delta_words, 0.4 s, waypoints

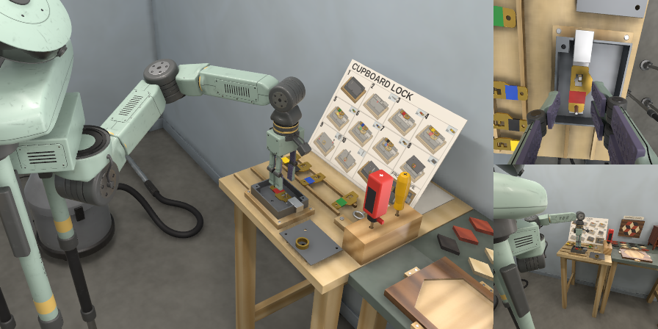R 101 850 1138, 1 100 -1, -80 0 -60, 39. Base. Camera 932, 0 58 82, 100 0 0

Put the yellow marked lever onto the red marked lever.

R right 14 down 2 away 71 ccw 31 tipleft 1 B500500500
